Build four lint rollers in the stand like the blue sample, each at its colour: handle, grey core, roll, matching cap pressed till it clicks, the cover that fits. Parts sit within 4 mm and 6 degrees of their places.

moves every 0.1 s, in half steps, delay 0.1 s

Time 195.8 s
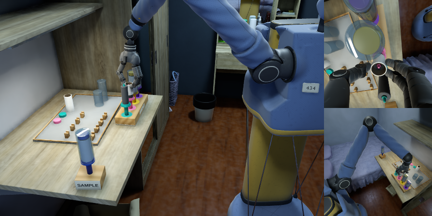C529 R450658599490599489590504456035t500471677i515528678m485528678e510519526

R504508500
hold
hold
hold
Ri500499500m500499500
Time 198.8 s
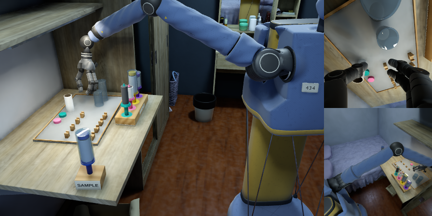C529 R383672617489595470583492445053t500461677i515537678m485537678e490553590

R447494511499502502500e496566566
R442490502497502501500e493578558
R433488487e484586539
R440488472499502502500e481572513
R467492461e484536492
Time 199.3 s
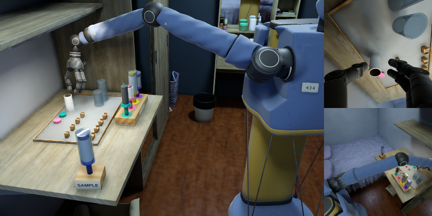C529 R366671619489594468582491444053t500461677i515537678m485537678e490569606

R491494463501502503500e490510484
R500494476e492510490
R501494487e493518497
hold
hold
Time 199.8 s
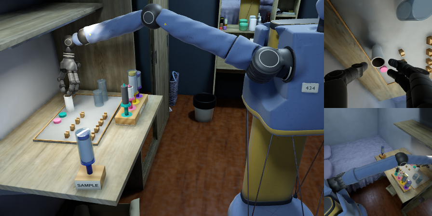C529 R361670612488594468582491443053t500461677i515537678m485537678e489569604

hold
hold
hold
R505496498
R506496496
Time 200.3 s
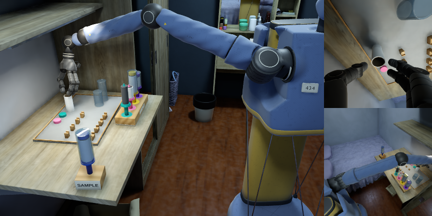C529 R361670612488594468582491443053t500461677i515537678m485537678e489569603

R507496494
hold
hold
hold
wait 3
R503518499t500505500i500495500m500495500
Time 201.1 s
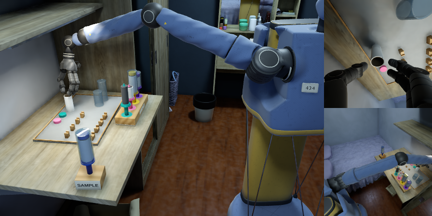C529 R361670611488594468582491443053t500461677i515537678m485537678e489568603

R501540503
R500544500t500506500i500495500e488544508
R503532499t500506500i500495500m500495500e492532507
R505512498t500506500i500495500m500495500e492526503
Rt500506500i500495500
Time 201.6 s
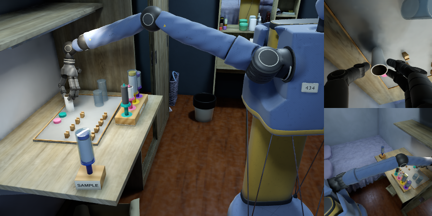C529 R360680612488594468582491443040t500469677i515531678m485531678e488572605

Rt500501500i500495500m500501500
Rt500502499i500499500m500499500
Rt500503498i500499499m500498499
R505494498t500505498i500498499m500497499
R515480496500502500500t500504499
